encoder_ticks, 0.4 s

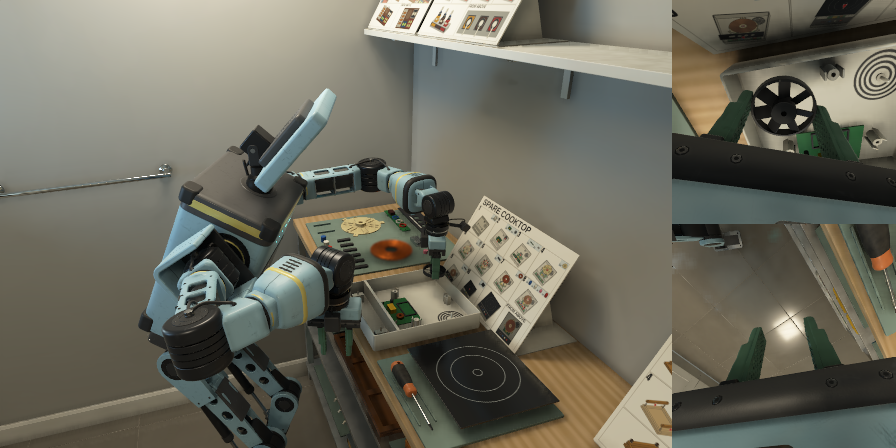R joints 150 72 -112 135 -76 90 -32, 351 -306 152, 0 1 -100, 100 4 0, 44. L joints 120 30 -94 84 93 -89 56, 572 167 93, 0 0 -100, 5 -100 0, 67. Torso joints 410. Base. Camera 521 -1175 855, -16 89 -42, 99 16 -4
3751,2873,769,3581,1185,3068,1683,44,3409,2394,982,2999,3108,1041,2682,67,410,0,0,2048

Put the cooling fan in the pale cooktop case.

3749,2873,768,3581,1183,3067,1683,44,3400,2204,988,2803,3111,1042,2616,56,411,0,0,2048
